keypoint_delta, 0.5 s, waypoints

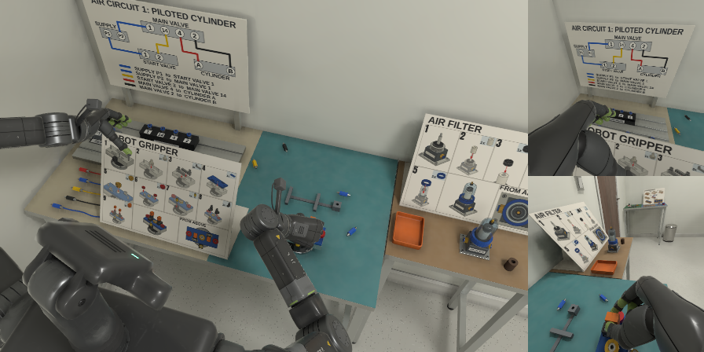R 136 1029 685, 23 75 62, 94 1 -35, 3, tips 15 33 124, 16 58 126, 7 44 65, -10 42 57, -22 41 52. L -357 835 824, 57 81 13, 23 0 -97, 96, tips 15 12 123, 21 -106 124, 4 -106 125, -13 -107 122, -28 -104 102. Base. Camera 1159, 0 77 64, 100 0 0

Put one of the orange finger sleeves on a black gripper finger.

R500509501504500498495500501t500508498i501493497m500500500r500500500l501499500 L500500500500500500500500500 B500500500
